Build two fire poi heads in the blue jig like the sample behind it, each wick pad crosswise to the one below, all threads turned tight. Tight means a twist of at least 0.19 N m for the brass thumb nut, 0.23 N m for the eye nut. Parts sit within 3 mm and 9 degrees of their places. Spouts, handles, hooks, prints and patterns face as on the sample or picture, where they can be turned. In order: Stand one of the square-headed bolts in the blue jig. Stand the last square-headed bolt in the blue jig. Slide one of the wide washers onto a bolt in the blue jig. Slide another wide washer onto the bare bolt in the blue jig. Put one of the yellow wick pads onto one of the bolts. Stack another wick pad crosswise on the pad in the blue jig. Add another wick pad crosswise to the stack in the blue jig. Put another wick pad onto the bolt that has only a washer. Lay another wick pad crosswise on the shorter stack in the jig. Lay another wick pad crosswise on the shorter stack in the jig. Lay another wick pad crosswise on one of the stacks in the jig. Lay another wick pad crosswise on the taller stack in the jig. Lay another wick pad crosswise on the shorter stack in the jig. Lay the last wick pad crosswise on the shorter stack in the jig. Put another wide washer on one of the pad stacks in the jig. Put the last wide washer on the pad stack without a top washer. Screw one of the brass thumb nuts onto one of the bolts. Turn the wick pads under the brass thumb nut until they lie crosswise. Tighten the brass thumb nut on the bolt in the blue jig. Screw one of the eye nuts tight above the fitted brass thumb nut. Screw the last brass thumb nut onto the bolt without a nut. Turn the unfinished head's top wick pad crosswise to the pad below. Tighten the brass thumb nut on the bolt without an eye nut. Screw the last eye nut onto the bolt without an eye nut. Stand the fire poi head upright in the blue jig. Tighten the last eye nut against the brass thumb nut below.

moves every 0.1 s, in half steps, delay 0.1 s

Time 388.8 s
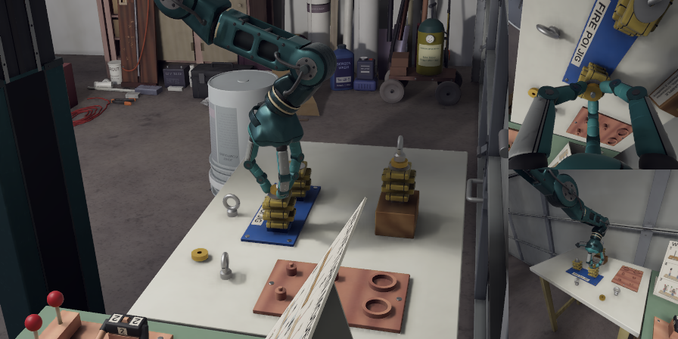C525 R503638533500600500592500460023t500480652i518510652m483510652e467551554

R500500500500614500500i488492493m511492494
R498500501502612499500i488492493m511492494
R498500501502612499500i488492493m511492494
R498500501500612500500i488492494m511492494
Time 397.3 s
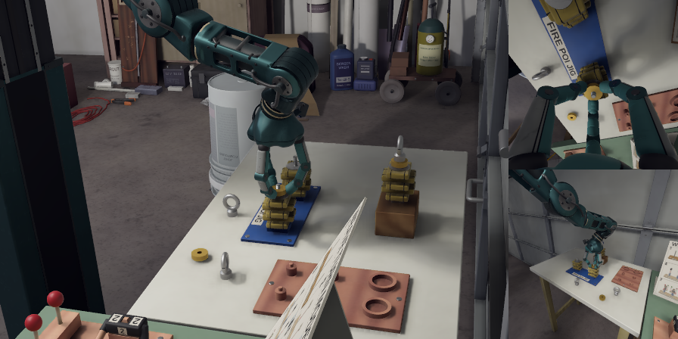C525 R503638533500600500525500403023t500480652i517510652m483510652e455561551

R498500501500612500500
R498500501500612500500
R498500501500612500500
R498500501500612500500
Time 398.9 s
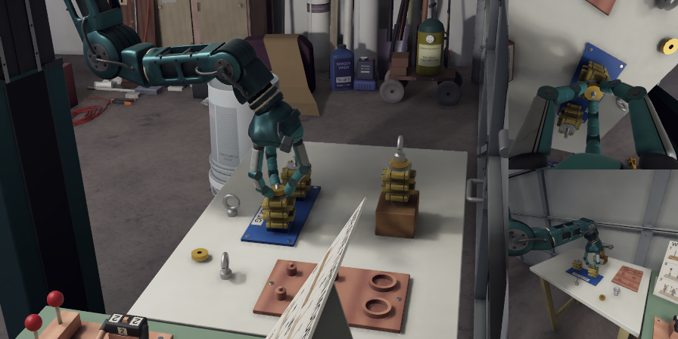C525 R503638533500600500406500533023t500480652i517510652m483510652e429581570

R500500500500490500500t500499500i501500500m499500500
R498500501500478500500t500499500i501501500m499501500
R498500501500446500500t500499500i501501500m498501500
R500500500500414500500t500498500i502501500m498501500
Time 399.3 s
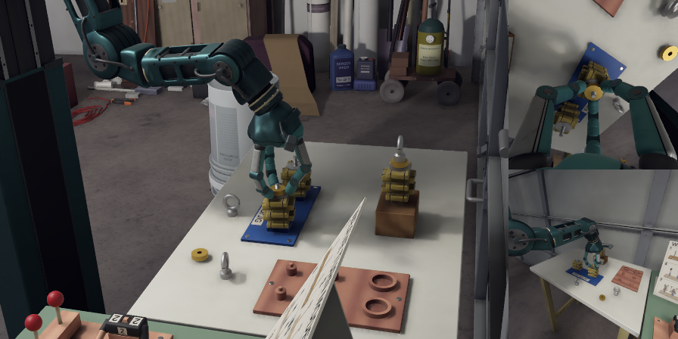C525 R503638533500600500402500520027t500478653i519511653m481511652e429581570

R502500499500394500500t500497500i502501500m498501500
R501500497500388500500
R501500497502384499500
R502498499502384499500
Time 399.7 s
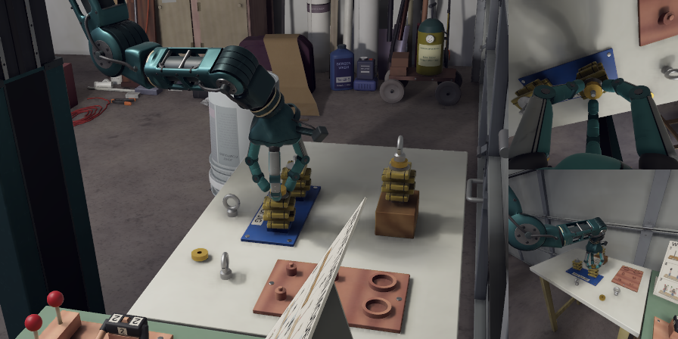C525 R503638533499600500415499447032t500475653i521512653m479512652e433578564

R502498499502384499500m499501500
R502500499500384500500i501500500
R502500499500384500500
R502500499500384500500
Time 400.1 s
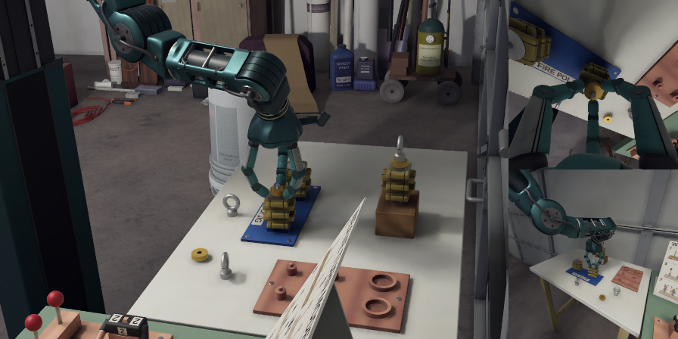C525 R503638533500600500484500401033t500475653i521512653m478513652e445569554

R501498502501386502500
R501498502501386502500
R501498502503384501500
R499500503502384499500
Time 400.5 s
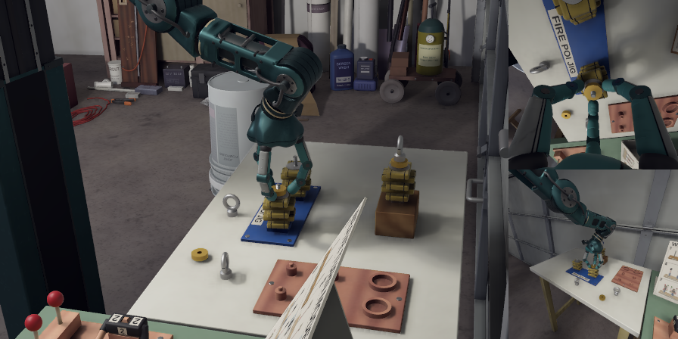C525 R503638533500600500563500422034t500475653i522513653m478513653e460556550

R499500503500384500500
R497502504500384500500
R499500503500384500500
R496502502498384501500
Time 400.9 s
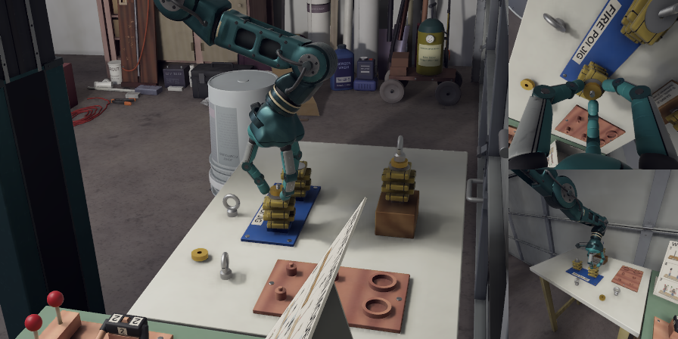C525 R504638533501600501600499496034t500475653i522513653m478513653e466552555

R498500501498384501500
R498500501500386500500
R498500501500386500500
R498502501500384500500
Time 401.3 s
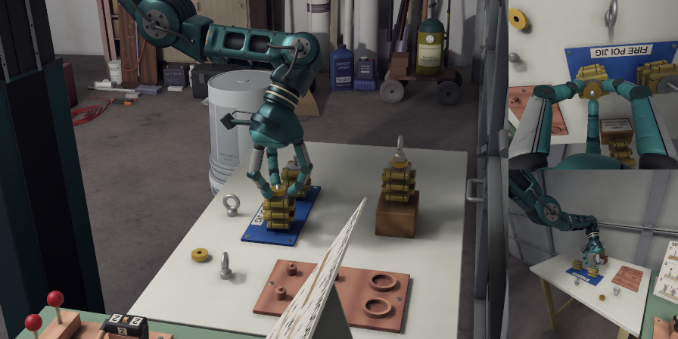C525 R503638533500600501570499572034t500475653i522513653m478513653e456566565

R498500501500384500500
R497500499499384498500
R497500499499384498500
R498500501499386498500
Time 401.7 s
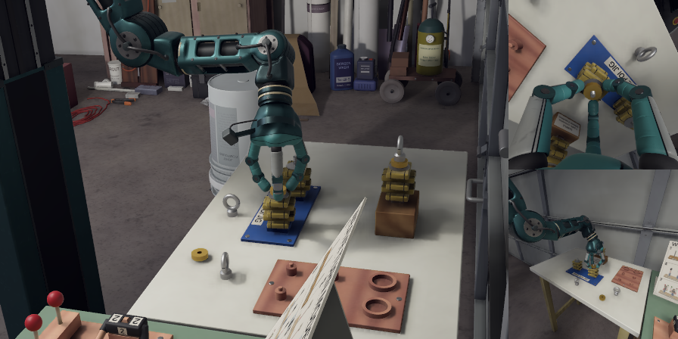C525 R503638533500600501492499600034t500475653i522513653m478513653e442576571

R500500500499400498500
R499500498499420498500
R499500498500452500500
R500502500500480500500
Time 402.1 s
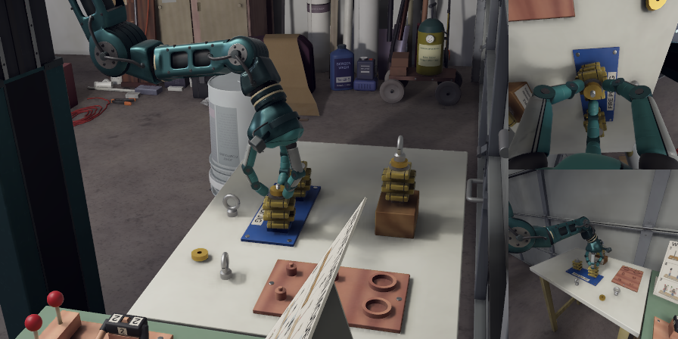C525 R503638533500600500432500573034t500475653i522513653m478513653e431580572

hold
hold
Rt500502500i498499500m502499500
Rt500506500i495497500m504497500
hold
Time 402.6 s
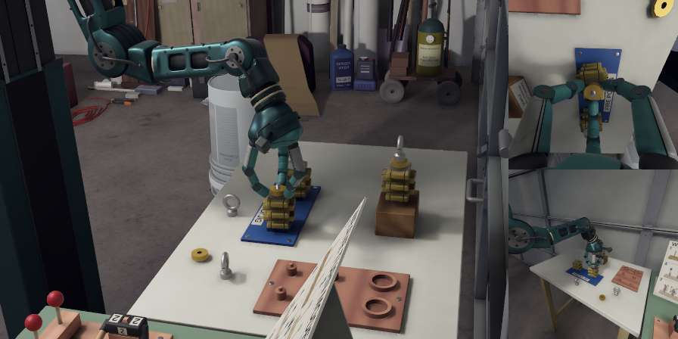C525 R503638533500600500429500570033t500475653i522512653m478513652e430581572

Rt500506500i495497500m505497500
Rt500500499i499500500m502499500
R500500500t500505498i494496497m505497498
Rt500509496i488493494m510494495
Rt500513494i485491491m514492492
R500500500500502500500t500512495i485491492
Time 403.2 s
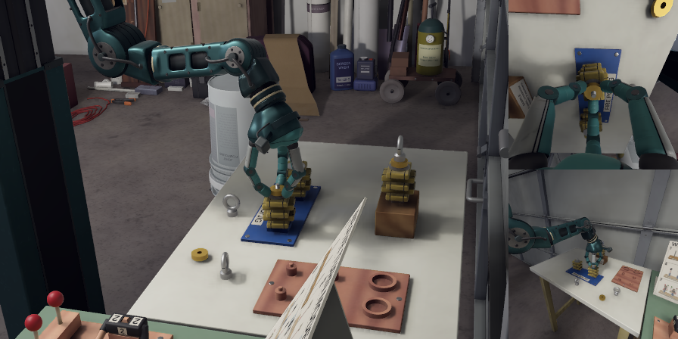C525 R503638533500600500429500571024t500480653i518510653m482510653e430581572

R500498500500522500500
R500498500500548500500
R500500500500576500500
R500500500500596500500
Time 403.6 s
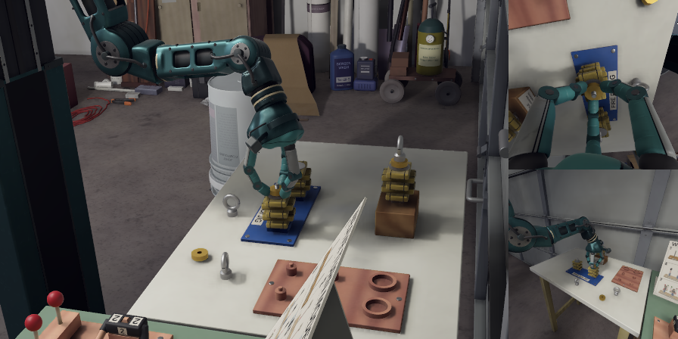C525 R503638533500600501448500585023t500481652i518510653m483510652e432580572

R500500500500608500500
R501500502500610500500
R501500502500610500500
R502500499501610502500
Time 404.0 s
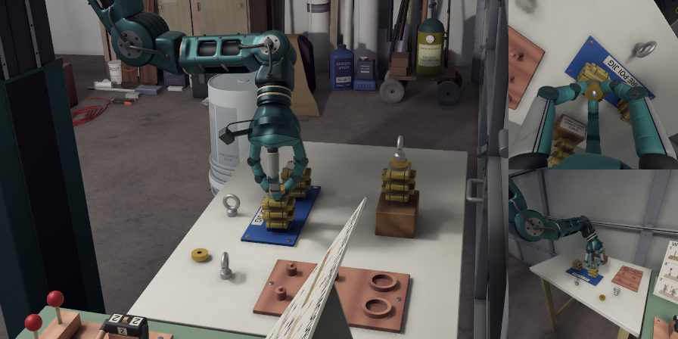C525 R503638533501600500522499598023t500481652i518510653m483510652e442576571

R502500499501610502500
R500500500501610502500
R500500500500608500500
R499500498500608500500
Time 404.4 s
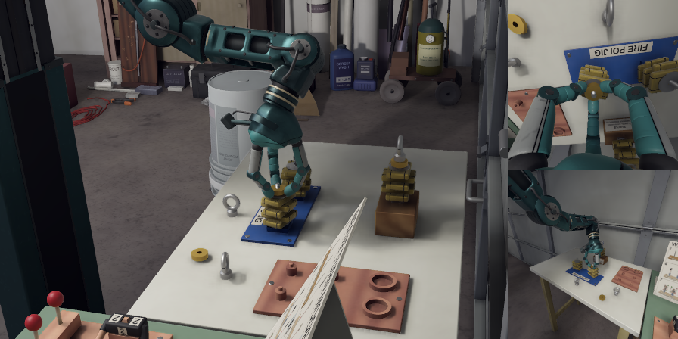C525 R503638533500600500586499552023t500481652i518510653m483510652e456566565

R499500498501610502500
R499500498501610502500
R499500498500610500500
R497500499500608500500
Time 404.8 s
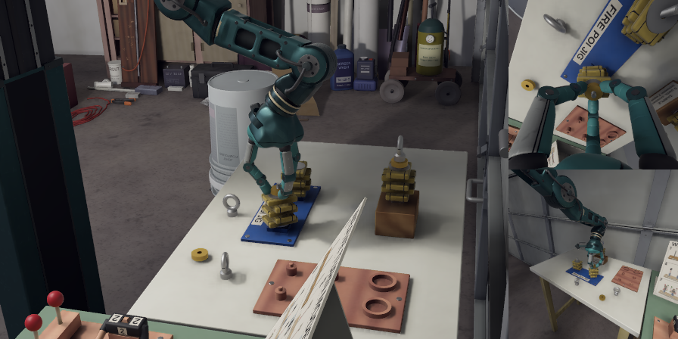C525 R503638533500600500597500475023t500481652i518510653m483510652e467552555

R498498501501594502500
R498498501501576502500
R498498501502548499500
hold
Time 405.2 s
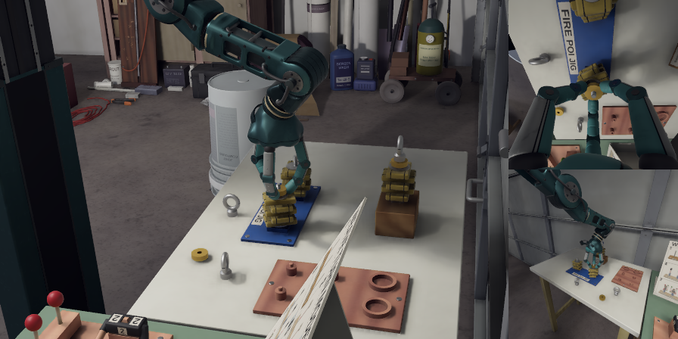C525 R503638533499600500563500423023t500481652i518510653m483510652e464552550

hold
R500500500500500500500
hold
hold
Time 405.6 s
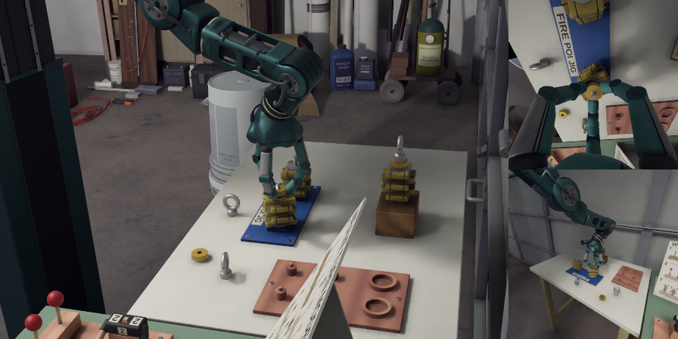C525 R503638533500600500560500420023t500481652i518510653m483510652e461554550

hold
hold
R501498502
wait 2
R500498500500498500500t500509496i488492494m511494495
R500498500500496500500t500504498i495497497m505498498
R500498500500490500500t500499500i501500500m499500500
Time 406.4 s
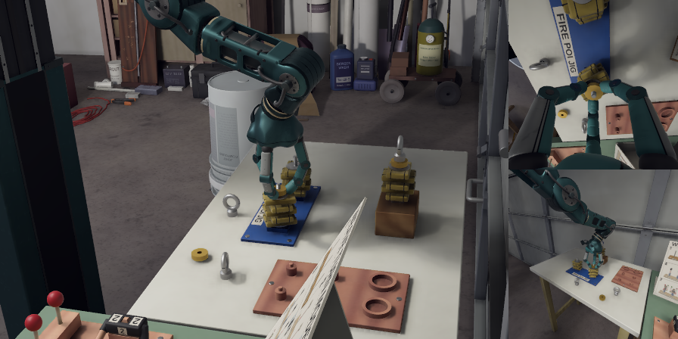C525 R503638533500600500561500421023t500481652i518510653m483510652e462554550

R500498500500478500500t500499500
R502498499500446500500t500498500i501501500m498501500
R502498499500412500500t500498500i501501500m498501500
R501500502500392500500t500496500i503502500m497502500
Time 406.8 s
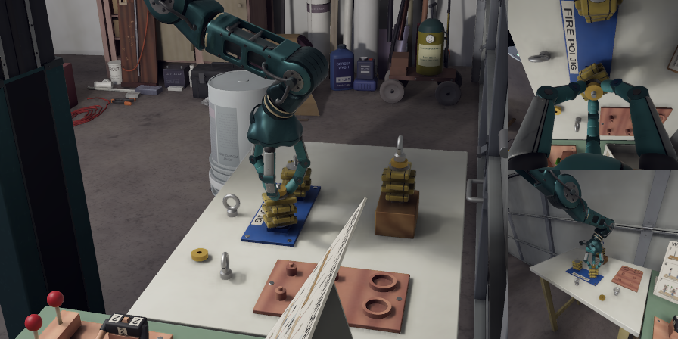C525 R503638533500600500581500441028t500478653i520511653m481511652e467548551

R499500503500392500500
R499500503500408500500m499500500
R498498501498430501500
R498500501498460501500
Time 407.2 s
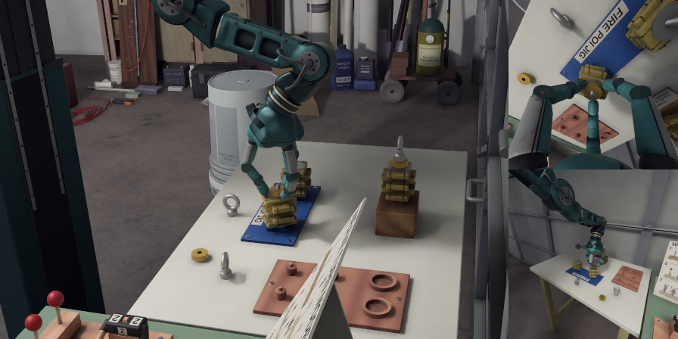C525 R503638533500600501600500503034t500475653i522513653m478512652e465555557

R498502501500486500500m499500500
hold
R500500500500500500500i499500499
hold
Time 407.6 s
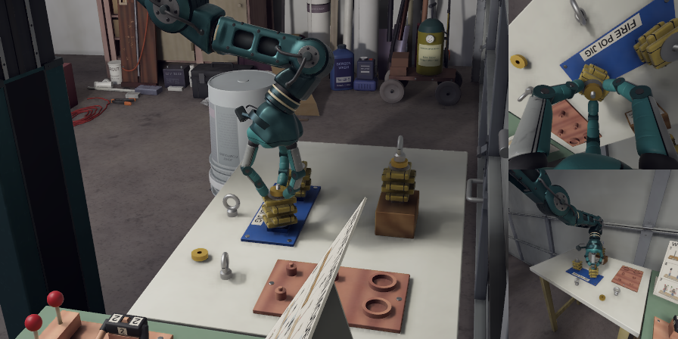C525 R503638533500600500598500521034t500475653i523513653m478513652e463558560

hold
R500500500t500504500i498499500m502499500
Rt500506499i496498500m504498500
hold
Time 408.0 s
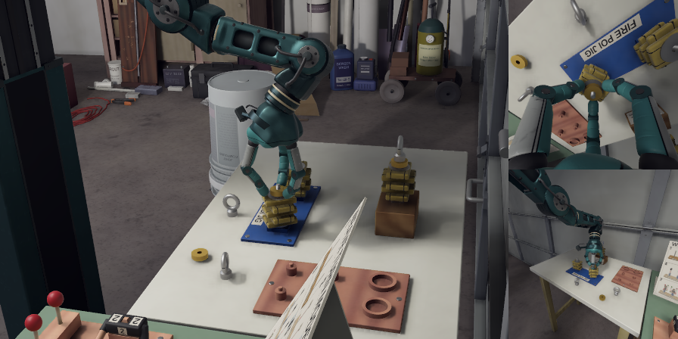C525 R503638533500600500598500521032t500477653i521512652m479512652e463558560

Rt500505500i496498500m504498500
Rt500499500i496498500m499500500
Rt500502499i497499499m503498499
Rt500506497i493496496m509495496
Rt500508496i491495495m511494495
hold
